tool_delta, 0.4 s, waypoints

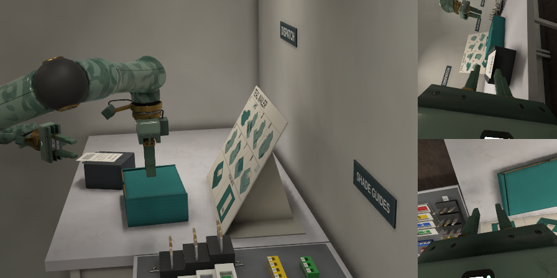R -147 449 1364, 0 100 1, -16 -1 99, 36. L -416 519 1780, 79 5 -61, -4 100 3, 32. Base. Camera 610, -1 27 96, 100 3 0

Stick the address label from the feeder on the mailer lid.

R500500499 L500514537505500500500 B500500500
